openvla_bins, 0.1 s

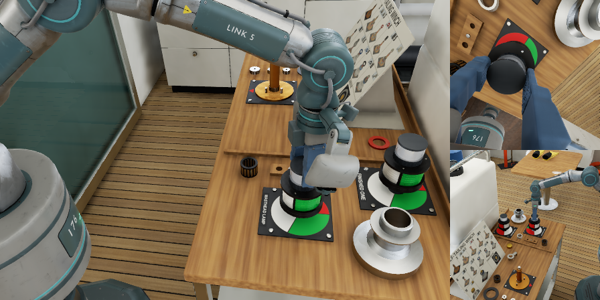R 164 56 694, 6 77 64, 15 62 -77, 56. Camera 634, -7 -76 -64

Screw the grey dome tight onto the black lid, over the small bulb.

128 128 127 128 127 127 185
